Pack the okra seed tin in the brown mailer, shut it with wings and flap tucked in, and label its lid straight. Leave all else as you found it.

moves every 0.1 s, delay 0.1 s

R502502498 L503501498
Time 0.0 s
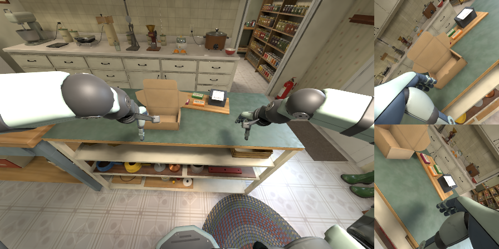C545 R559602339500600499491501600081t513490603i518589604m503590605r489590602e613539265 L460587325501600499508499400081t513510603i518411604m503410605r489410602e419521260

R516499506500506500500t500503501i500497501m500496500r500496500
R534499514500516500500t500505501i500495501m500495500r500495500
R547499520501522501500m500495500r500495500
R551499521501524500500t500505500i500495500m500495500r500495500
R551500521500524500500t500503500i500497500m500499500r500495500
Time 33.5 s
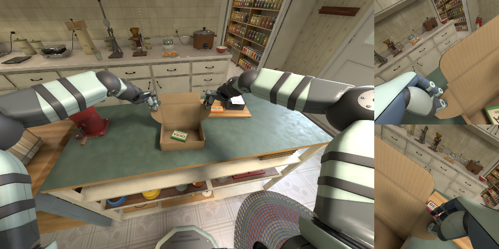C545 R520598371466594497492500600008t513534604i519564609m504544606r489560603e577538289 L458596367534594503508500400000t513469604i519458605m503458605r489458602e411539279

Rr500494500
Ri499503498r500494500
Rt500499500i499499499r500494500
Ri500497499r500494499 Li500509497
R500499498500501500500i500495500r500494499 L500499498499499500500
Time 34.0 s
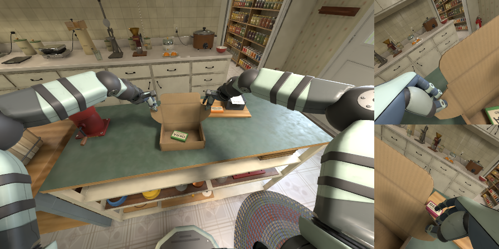C545 R520598371466594497493500600020t513530604i518580605m504544606r489551603e577538289 L458596367534594503508500400000t512469604i516458605m503458605r490458602e411539279

R500499496497507501500t500499500i500495500r500494500 L500499497497493499500
R500499494495513501500i500494500r500495500 L501499495495487498500
R499499493494517500500i500495500r500496500 L501499493494483498500
R499499493494518500500i500495500r500499500 L502500493494482499500
R498499493494518501500i500495500 L502500493494482498500i500506498m500502500
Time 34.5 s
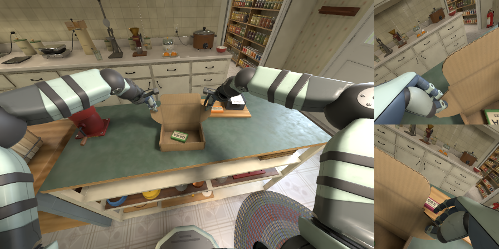C545 R520598369465594497508506599017t512528605i518572605m504544606r489544603e575536289 L459596365535594503523494403000t512470604i517460605m503458605r490458603e414537280

R498499494494518502500i500495500e487500505 L503499494494482497500
R498499494494518503500i500495500 L503500494494482496500
R497500493494518503500i500495500 L504500494494482496500
R496500492494518503500i500495500 L505500493495482496500
R496501492495518504500i500495500 L506500492497482496500
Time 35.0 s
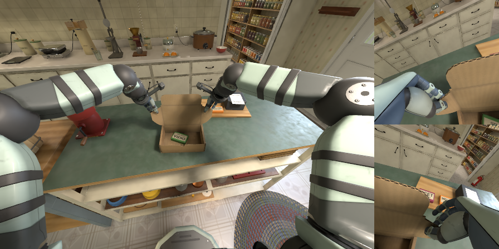C545 R519598367461592499539517591015t511527605i518565605m504544606r489546603e568534290 L460596363538592505552482417000t511470604i518460605m503457606r490457603e421535282

R495501492496518504500i500495500 L506500492497482495500t504483494m501503498r501505497
R495501491497518505500i500495500 L507501492497482494500
R494501491498518505500i500495500 L507501492498482494500
R494502491499518506500i500495500 L507501492500482494500i499507497m500502499r500502499
R493503490499518507500i500495500 L508502492501482493500e508499501
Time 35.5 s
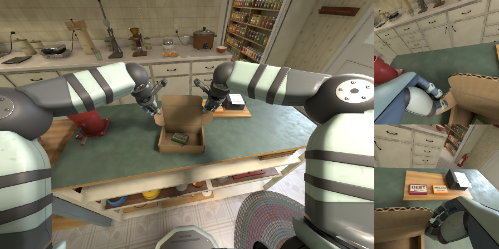C545 R518598364456589507564526572012t511526605i517557605m504544606r488548604e564533291 L462596360543589513574474439000t512470604i518459605m504458605r490458602e426535283

R493503490500518507500i500495500 L508503491501483493500e509496499
R493503490501517508500i500495500 L508503491502484492500e506495498
R492505489503516509500i500495500e499498499 L508505490504484492500
R492506488505515510500i500495500e502498498 L509507489506485491500
R492508486507514509500i500495500 L509509487508487491500e496500499
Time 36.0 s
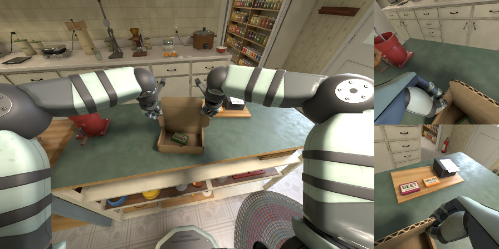C545 R516599360450583523580534550007t511528604i517550605m504545606r489547603e563533291 L464597357546583531587466463000t513469604i518457606m503457605r490459601e427532282

R493512485510511508500i500494500 L509512485511490493500e496497496
R494516483513507507500t501502500i500497500 L509516483514493495500e497498498
R495520482516503505500t501508498i500498498m500495497 L509520482516497497500t501485494i499511495m500504498r500500501
R495524483517501503500t502515495i500496497m500493496r501498499 L508523483517500499500
R496528485518500502500t502519494i499495497m500492496 L507526485517501501500
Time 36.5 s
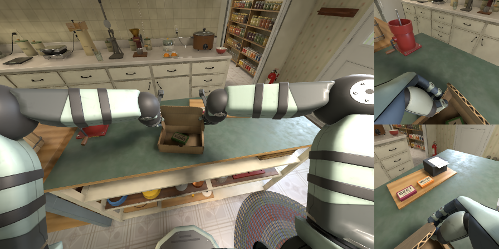C545 R515603354447569549584534543009t512525605i518545606m504548607r489545603e567533292 L466601351545569557589466471001t514469604i518455606m503456606r490460601e425531281

R498530486518499502500t502517495i499493497r501496498e477508511 L508527487518502501500t500485495i499512496r500501499e524507511
R499532488517499502500r500497499e463508512 L508528488518502501500e539507512
R499529488516498503500e452509512 L507524489517502501500e549508512
R497520490510497503500e465508508 L506515492511502500500e537507508
Le515504503
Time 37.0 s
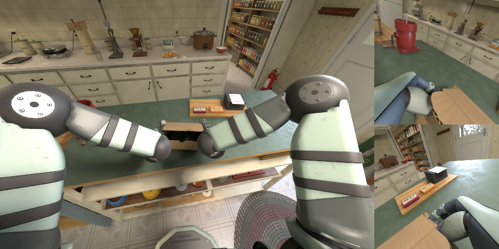C545 R515613347447548570584519551008t511529604i518549606m503550607r489544603e552536295 L467612344543548576590479462000t513469605i518455606m503457605r490460601e440534285

hold
hold
Rt503513496m500489496
Rt503510497i499491497m500492497 L504501499500501500500t500487495m501501500
R497504498498496502500t501503499i500497499m500497499r500499500 L503501499500500501500t500489496i499511496r500499501
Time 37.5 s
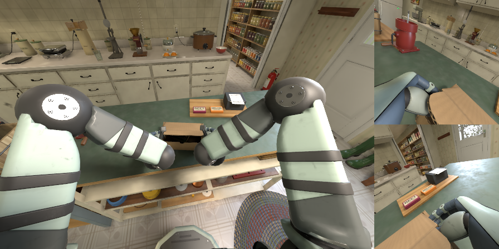C545 R515614346446545572584518552008t512529604i518549606m503550607r489544603e547536296 L467613343543545578590481461000t513469605i518455606m503458605r490460601e444535286

R498504498498494503500t499500500i500501500m501501500r500501500e517498499 L503501500500498502500t500491497i499510496m500500501e513498498
R498504498498492504500t499500500e524498498 L503500500499497503500t500493497i499509497e519497497
R498503497498492504500t499500500m500501500r500502500e530500499 L502500499499496504500t500493498i499507498m500499500
R498502497498492505500i500499500 L501500499500495504500t501493498i499506498m500501499e522500497
R498502497499492504500t500498499i500501499m500502499r500503500 L501501499500495504500t501494498
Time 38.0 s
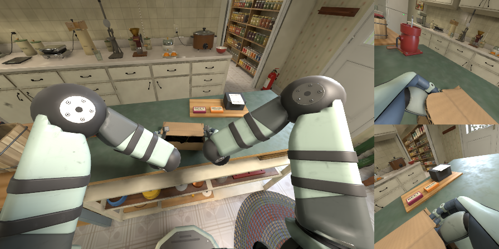C545 R515615346439543566578522558015t511526604i519553607m503553608r489546603e554535295 L467614343536547581593485467001t512470605i518456606m504457605r490459602e451534285

R498502496500492504500t500494499i499506498m500506498r500508499 L501500499500495504500e521499495
R498502495500492504500t501490499i499510498m500511497r500513499 L500500499500496503500i499506498m500501500
R499501493499492504500t501487500i499513498m500513497r501517499 Lt500496499e511499497
R500500490500493504500t501488501i499515499m500511499r501520498
R500499487500492504500t501489501m500509500r501524498
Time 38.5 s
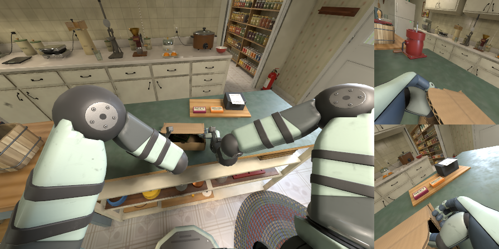C545 R515615344428539558569528567039t512514604i518565604m503565604r490559601e571539293 L467614343528548583596490473000t512470605i518457606m503457605r490459602e460534283

R499498484500491504500t500489501i500508501m500508501r500521497 Li500504499
R501496483499490505500t500489500i500507501m500509501r500524497
R505495484500489506500t500488500i500508501m500510500r499512499
R519495489500489506500t500489499i500509500m500511500r499504502e563536460
R534496495500489505500t500489498i500507500m500511500r499498504e560538448
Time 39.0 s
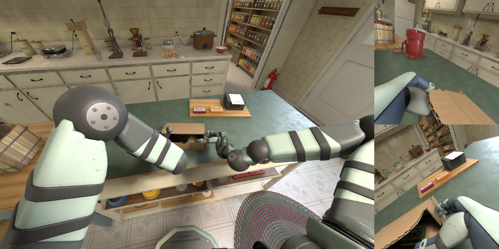C545 R516613336417532545554533577071t512497605i517580605m503580605r491589598e594548284 L467614343528548583596490473000t512471605i518458606m503458605r490459602e460534282

R538491505498484501500i500507499m500508500r499501503
R536487513493478495500t500496499i500505499
R528484521488473489500t501500500
R518481527484471484500t500501500m500501500
R502482533483470480500
